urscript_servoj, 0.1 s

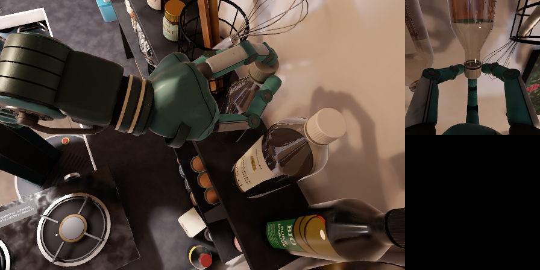R joints 3 102 38 18 -70 -78, 794 117 833, 63 78 0, -67 54 50, 24, tips 0 -26 152, 24 14 153, -6 4 151. Torso joints 831. Camera 762 -108 1093, -1 38 -93, 93 35 13
servoj([0.0456, 1.7785, 0.6631, 0.3099, -1.2301, -1.3629])
rq_move(214)
set_thumb([0.000, -0.026, 0.152])
set_index([0.024, 0.014, 0.153])
set_middle([-0.006, 0.004, 0.151])
set_torso([0.831])

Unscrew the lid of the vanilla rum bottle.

servoj([0.0311, 1.7590, 0.7186, 0.2580, -1.2564, -1.3205])
rq_move(191)
set_thumb([0.000, -0.034, 0.152])
set_index([0.031, 0.018, 0.153])
set_middle([-0.016, 0.010, 0.151])
